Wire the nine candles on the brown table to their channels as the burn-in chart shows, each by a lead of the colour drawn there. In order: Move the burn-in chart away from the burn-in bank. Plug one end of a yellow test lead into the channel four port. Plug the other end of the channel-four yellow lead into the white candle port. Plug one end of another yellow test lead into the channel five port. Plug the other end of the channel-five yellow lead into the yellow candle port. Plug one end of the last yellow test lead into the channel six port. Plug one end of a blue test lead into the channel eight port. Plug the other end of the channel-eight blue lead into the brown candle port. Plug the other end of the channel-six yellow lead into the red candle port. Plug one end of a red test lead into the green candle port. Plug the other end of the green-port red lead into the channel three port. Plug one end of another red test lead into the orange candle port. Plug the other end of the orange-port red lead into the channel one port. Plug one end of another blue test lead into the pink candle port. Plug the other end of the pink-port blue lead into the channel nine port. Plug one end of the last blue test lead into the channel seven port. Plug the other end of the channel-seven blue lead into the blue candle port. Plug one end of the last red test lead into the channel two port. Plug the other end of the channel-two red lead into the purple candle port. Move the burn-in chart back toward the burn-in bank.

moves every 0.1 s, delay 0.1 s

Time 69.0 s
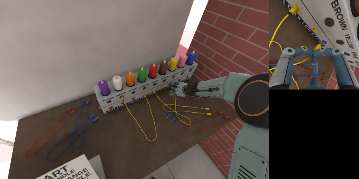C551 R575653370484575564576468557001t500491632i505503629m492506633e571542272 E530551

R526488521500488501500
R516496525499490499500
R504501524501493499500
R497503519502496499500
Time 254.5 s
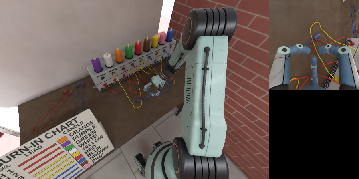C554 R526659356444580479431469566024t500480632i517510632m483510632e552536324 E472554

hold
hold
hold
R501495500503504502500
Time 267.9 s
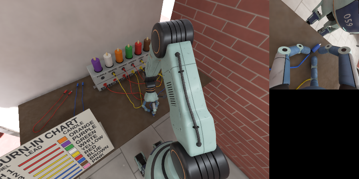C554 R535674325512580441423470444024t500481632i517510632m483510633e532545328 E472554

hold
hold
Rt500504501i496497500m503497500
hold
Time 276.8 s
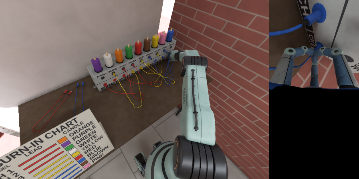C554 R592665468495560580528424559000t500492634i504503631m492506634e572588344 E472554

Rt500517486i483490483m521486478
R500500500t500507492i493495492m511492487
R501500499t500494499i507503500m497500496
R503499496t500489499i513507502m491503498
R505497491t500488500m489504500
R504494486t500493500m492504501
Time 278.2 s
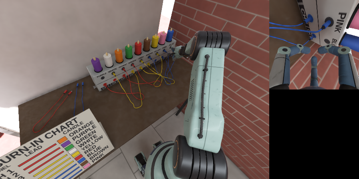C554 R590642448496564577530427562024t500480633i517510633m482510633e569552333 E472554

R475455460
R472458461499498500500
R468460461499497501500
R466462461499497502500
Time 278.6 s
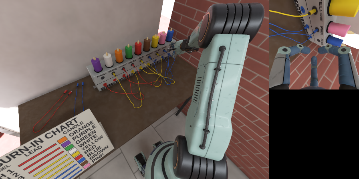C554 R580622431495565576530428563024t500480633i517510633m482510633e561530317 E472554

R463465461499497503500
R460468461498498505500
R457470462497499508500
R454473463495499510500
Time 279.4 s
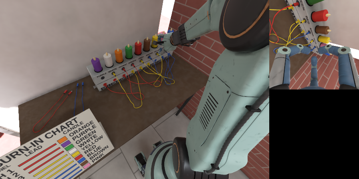C554 R543596398479569569541442570024t500480633i517510633m482510633e546508281 E472554

R445491471487502509500
R444495474487503507500
R443498477487504505500
R443502478488505503500
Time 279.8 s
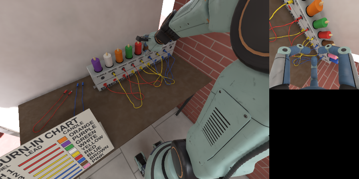C554 R520593385473577558550460577024t500480633i517510633m482510633e544506271 E472554

R442506479489506501500
R441509481491507500500
R441513483494508499500
R439516484496508499500
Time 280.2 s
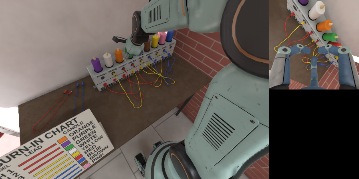C554 R495595376477585547558473577024t500480633i517510633m482510633e541507273 E472554

R439519485499508499500
R439523487501508499500
R441526489503507500500
R442529491504507501500
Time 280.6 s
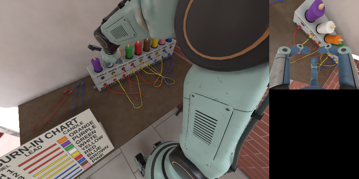C554 R469603369486587548566472570024t500480633i517510633m482510633e530511281 E472554

R443532493504505502500
R445534495504504502500
R447536497504502502500
R448538500503500502500
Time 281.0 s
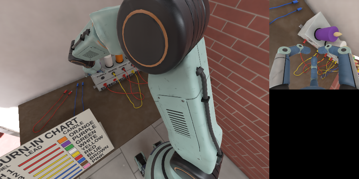C554 R445617366490584554572469562024t500480633i517510633m482510633e512520289 E472554

R450540503502499502500
R452542505501498502500
R455543508500497502500
R458545511500497502500
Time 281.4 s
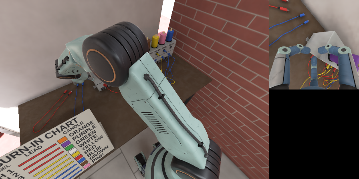C554 R422634367488582556572468562024t500480633i517510633m482510633e493537295 E472554

R461546513501498503500
R468543514502499503500
R477536515502500503500
R486526514
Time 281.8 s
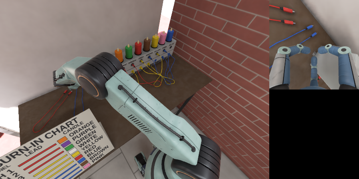C554 R405653372485581557571469564024t500480633i517510633m482510633e480558300 E472554

R493516511
R498507506
hold
R501500501
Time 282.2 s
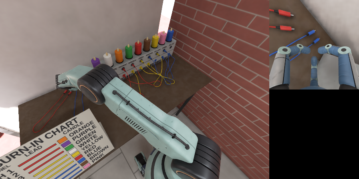C554 R401661376483580557571470563024t500480633i517510633m482510633e477568302 E472554

hold
hold
R499508506500501500500
R498516512500502500500
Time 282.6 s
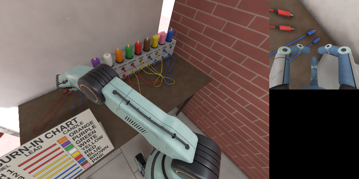C554 R401661376483580557571470563024t500480633i517510633m482510633e477568302 E472554

R497523517500503500500
R496524519500503501500
R496521516501503501500
R497517512501502500500
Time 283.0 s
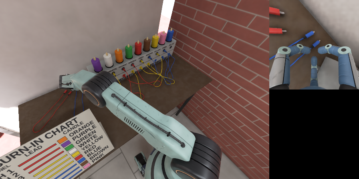C554 R400670382485580558574470560024t500480633i517510633m482510633e475580305 E472554

R498513509
R499509507
R500505504
hold
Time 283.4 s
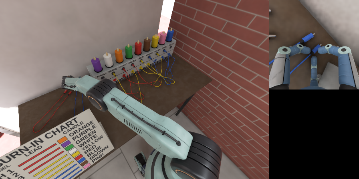C554 R399675387486580558575470559024t500481632i517510633m482510633e474591307 E472554

hold
R500503501t500505500i496497500m504497500
hold
Ri495497500m504497500
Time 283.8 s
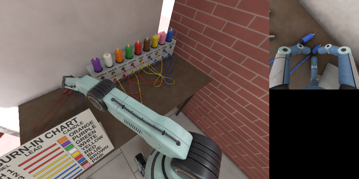C554 R398675387486580558575470559023t500481632i517510633m483510633e474591307 E472554

R500503500t500504501i495498500m504497500
Ri495498500m504497500
Rt500504500i495497500m504497500
Ri500499500m502498500
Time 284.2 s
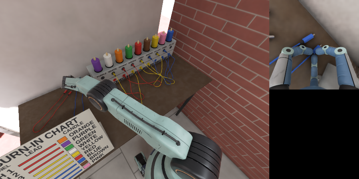C554 R398676387486580558575470559009t500488633i511506633m489507633e474591307 E472554

Rt500503497i495497496m505497496
hold
hold
R500499501i497498499
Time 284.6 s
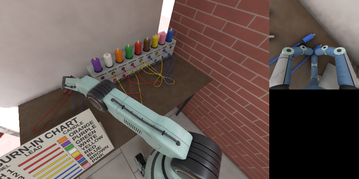C554 R398676387486580559575470559007t500488632i509505631m490507633e474591307 E472554

R500496501
R500491500t500503498m503497497
R500488500t500504498m504496497
R500484500t500505497i497499499m505495496
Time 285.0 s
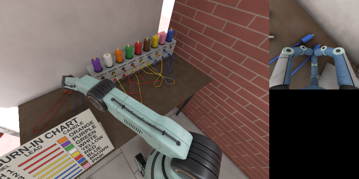C554 R398674387486580559575470559004t500488632i507504631m491507632e474590306 E472554

R501483500m505494496
R500482500t500506496i496498498m506493495
R500485500t500507496i494496496
R500491500i494496495m508494494
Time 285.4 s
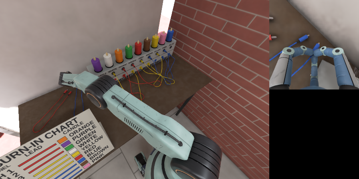C554 R398667387486580559575470559002t500489632i506503630m491506632e475584306 E472554

Rt500507495i494496495m509494493
R500500500t500508495i493496495m510494492
Rt500509495i493496495m511493492
R500498500t500509494i492495494m511493491
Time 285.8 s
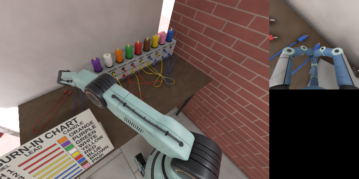C554 R398664387486580559575470559001t500490632i505503630m491506632e475583306 E472554

R500488499t500510493i491495493m512492490
R500476499500500501500i490494492m513491489
R501463499501500502500
R501453498501499503500t500511492i489493491m515490488
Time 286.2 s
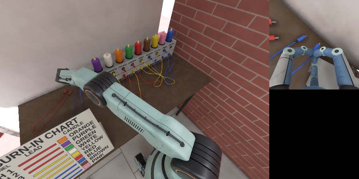C554 R398659387486580559575470559001t500490632i504503630m491506632e476578306 E472554

R502445495501498503500
R503442493500498503500t500513491i488493490m516490486
R503441491500498504500t500513490i487492489m517489485
R503440490500497504500t500514490i486492488m517489484
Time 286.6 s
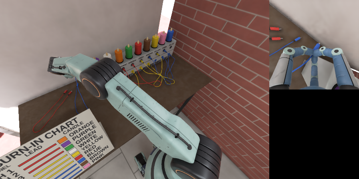C554 R399637385481578560575473560001t500490633i504503630m492506633e481561303 E472554

R504440488500496504500
R504441487499495504500t500515488i485491486m519488482
R505441485499495505500t500514489i486492488m518488484
R506443484500494505500t500515488i485491486m519487482
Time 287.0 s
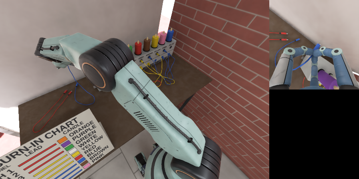C554 R400610380472576558573478565001t500491633i504503630m491506633e489543298 E472554

R506443483500494506500m519488483
R506442483500494506500m520487482
R506443483501494506500t500517486i483489483m521486479
R506443483502493507500t500516487i483490484m521487480
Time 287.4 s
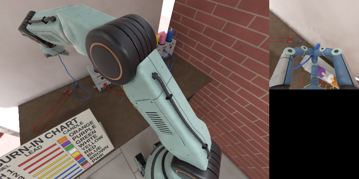C554 R402585373460573556569484571001t500491633i504503630m492506633e500529291 E472554

R506443483502493508500t500513490i487492489m517489485
R506442483502494508500
R506443484503494508500
R505443485504494508500
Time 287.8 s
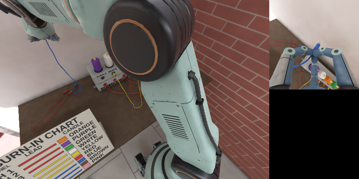C554 R405560365447566553563489577001t500491633i504503631m492506634e511519285 E472554

R505442487505495509500t500514490
R504442488505496509500
R503442490505497509500
R503442493506497510500
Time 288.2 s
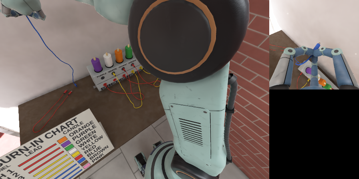C554 R406535359435554553559491581001t500491634i504503631m492506634e519514279 E472554

R502448496506498509500
R501455497505499508500
R500466498503500507500
R501476500502500505500
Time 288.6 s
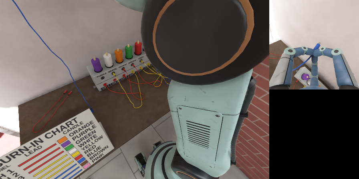C554 R407511357427541555557492582001t500491634i504503631m492507634e522512278 E472554

R501488501
R500496501501500501500
hold
hold
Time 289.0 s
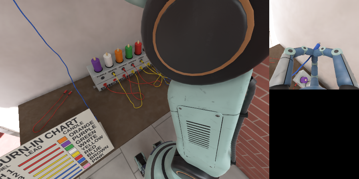C554 R407505357426537556558493581001t500491634i504503631m492507634e522512278 E472554

hold
hold
hold
hold
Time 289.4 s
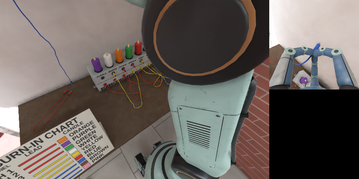C554 R407505357425536556558493581001t500491634i504503631m492507634e522512277 E472554

hold
hold
hold
R519495490
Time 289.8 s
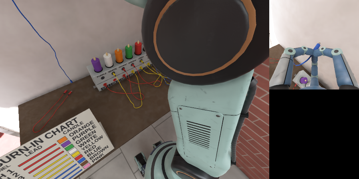C554 R407505357425536556558493581001t500491634i504503631m492507634e522512278 E472554

R537491481
R547489477t500514489i486491487m518488483
R547492477t500516487i484490484m520487480
R544495478t500518485i482489482m522486478
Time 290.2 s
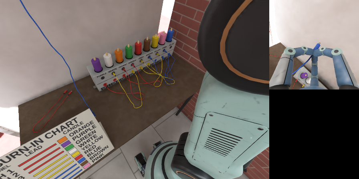C554 R420502351425536556558493581001t500491634i504503631m492507634e535507270 E472554

R544497479i481488481m523485477
R545498478
R545499478
R545501478
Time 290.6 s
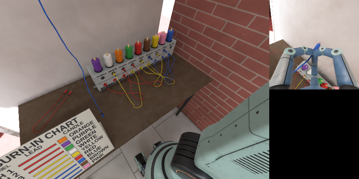C554 R440500341425535556558493581000t500491634i504503631m492506634e554504258 E472554

R545502478
R544504478
R544506478
R545509478
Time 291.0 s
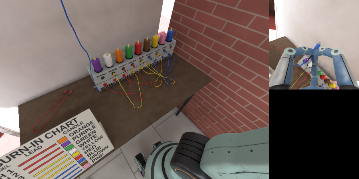C554 R459501331425535556558493581000t500491634i504503631m492506634e570506245 E472554

R542513481
R530523494497503496500
R519533510495506493500
R518541523494510492500
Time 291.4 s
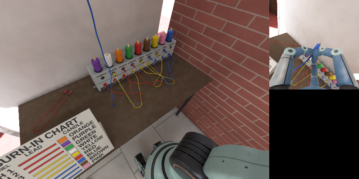C554 R476508324427537557559493581000t500491634i504503631m492506634e578512229 E472554

R525545529493512492500
R532543531494513492500
R535540533494513491500
R536539536494512490500
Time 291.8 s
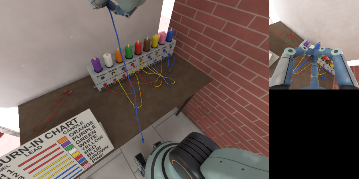C554 R487526335441550563570493571000t500491634i504503631m492506634e571511224 E472554

R537539537494510491500
R537538537493507491500
R536538537493505492500
R535539538493504494500
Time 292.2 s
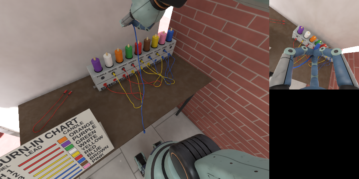C554 R503543350457563565578490562000t500491634i504503631m492506634e556508227 E472554

R534540537492502495500
R533542537492500497500
R532542537493499498500
R531543536494499500500t500516487i484490485m519487481
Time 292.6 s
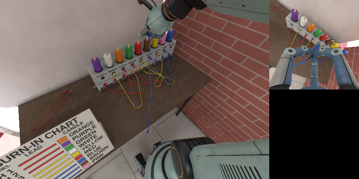C554 R516559364463572559579491561000t500491634i504503631m492506634e546505244 E472554

R530545536495498501500t500514489i486491488m518488484
R530545535496497502500t500516487i484490485m520487481
R528546534497497503500t500515488i485491486m519488482
R527547534498497504500t500515489i486491487m518488483
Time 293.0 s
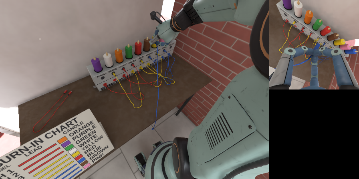C554 R531580381459577549576499565000t500491634i504503631m492506634e545506268 E472554

R526548534499497505500t500516487i484490485m520487481
R525549534501497505500t500518485i482489482m522486478
R524550534502497505500t500519484i481488480m523485476
R523550533502498504500
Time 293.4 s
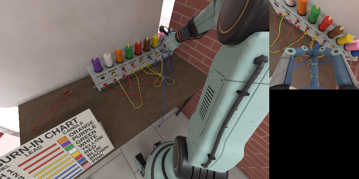C554 R542601396451574546573506569000t500491634i504503631m492506634e552514294 E472554

R521550532503498504500
R520551532504498503500
R519552533505498503500
R517552533505498502500
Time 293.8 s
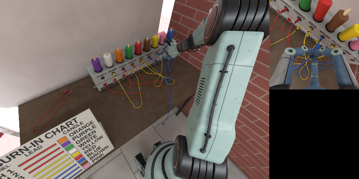C554 R552623410445570546569508572000t500491634i504503631m492506634e562529315 E472554

R515552533505499502500
R513551533505499501500
R511551533504499500500
R507546531504499499500
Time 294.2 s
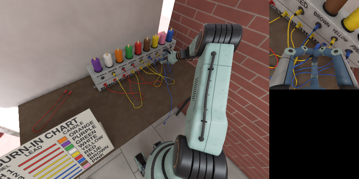C554 R559646425441565548567505574000t500491634i504503631m492506634e570551332 E472554

R502539529504499499500
R498527524504499499500
R495517518504499499500
R496508510t500518485i482489482m522486478
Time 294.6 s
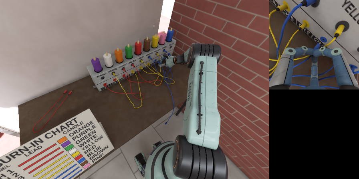C554 R561663437441563550565501576000t500491634i504503631m492506634e573572340 E472554

Rt500514488i486491487m518488483
hold
hold
hold
